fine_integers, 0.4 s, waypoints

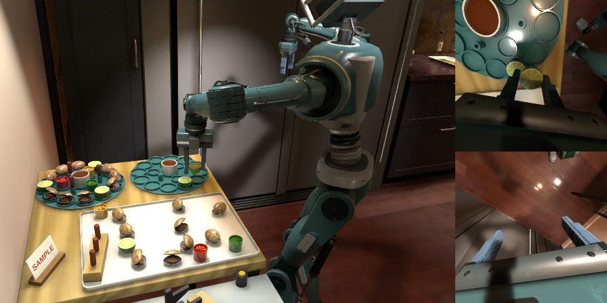R 324 -451 258, 0 0 -100, 0 100 0, 110. L 386 297 80, -1 1 -100, -91 -41 0, 40. Base. Camera -159 1307 671, 36 -83 -42, -91 -41 4
32367,-45060,25766,3,-31415,21,11000,38648,29715,7999,-26343,17047,228,4042,0,0,0

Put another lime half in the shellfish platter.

32371,-45079,25776,4,-31415,4,11000,47108,19810,7427,-25812,17797,78,3714,-3,3,0
